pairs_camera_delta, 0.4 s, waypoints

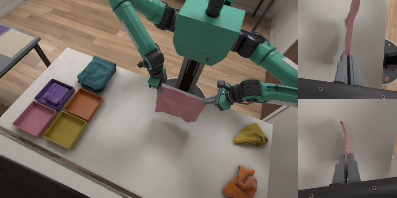R 57 -50 930, 17 58 80, 41 -78 48, 3. L 276 11 848, -54 21 81, 40 -78 47, 3. Base. Camera 1049, 4 -50 -86

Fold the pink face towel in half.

R: position x=+1 y=-8 z=+0 rotation rx=+1.4 ry=-2.7 rz=+2.2 grip=+1 | L: position x=+3 y=+1 z=+14 rotation rx=+0.9 ry=-2.0 rz=+1.2 grip=+1 | base forward=+0 left=+0 turn_left=+0.0
